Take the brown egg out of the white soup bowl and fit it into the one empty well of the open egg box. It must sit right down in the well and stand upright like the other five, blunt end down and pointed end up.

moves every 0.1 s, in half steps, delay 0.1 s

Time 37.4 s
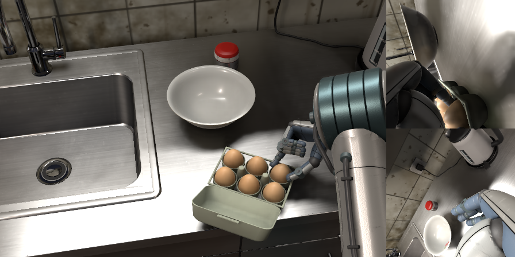C546 R576598395409523535541565564093t515490622i521603619m504605623r487605619l472601598e690596351 L541691401435556448558492419015t514479622i515431623m507468570r492472565l483469557e547603353

hold
Lt501499500i500498500m500500503r500500503l500501504
L502498498m500498507r499499506l499500508
Lm500499507l499500506
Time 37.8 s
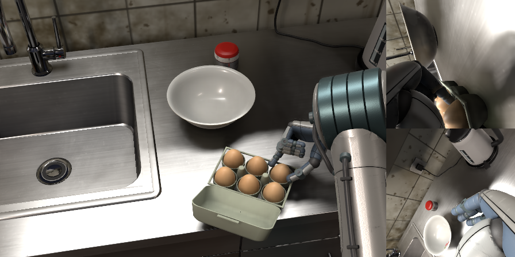C546 R576598395409523535541565564093t515490622i521603619m504605623r487605619l472601598e690596351 L541691401435556448558492419018t515480622i515427623m507468572r492472567l483470559e547603353

L502496498t500499500m500500508l500499504
L500492498m499499507r500499503l500498505
L500488500m499499506r500499503
L500482500r500499503l500498504
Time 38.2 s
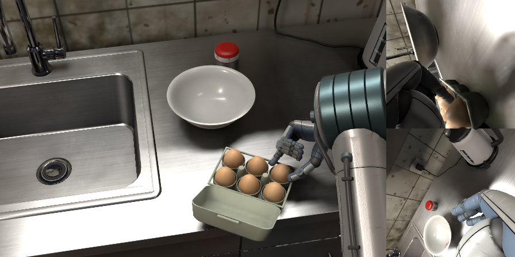C546 R576598395409523535541565564093t515490622i521603619m504605623r487605619l472601598e690596351 L541690400435556448558492419018t515479622i515426623m506466581r492470573l482469565e547602352

L500474500t500507500i500493500m500499503r500499503
L502468500r500499503l500500502
L506464499i500494500m500499502e496484487
L517460495m500498502l500500503
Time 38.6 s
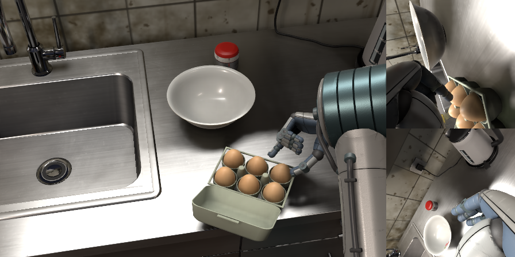C546 R576598395409523535541565564093t515490622i521603619m504605623r487605619l472601598e690596351 L541684400435556448558492419027t515484622i515420623m506465585r492469577l482468568e547599350

L526456492
L532462487
L532472487
L526482490
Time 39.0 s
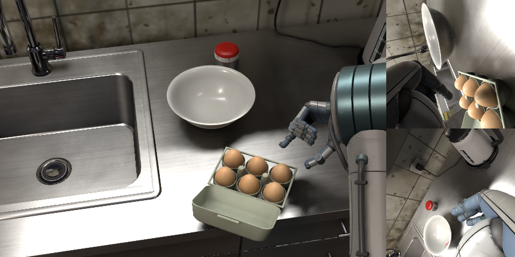C546 R576598395409523535541565564093t515490622i521603619m504605623r487605619l472601598e690596351 L547675398435556448558492419030t515486622i515419623m506464587r492469578l482468570e550594346

L515490494
hold
L502500500
hold
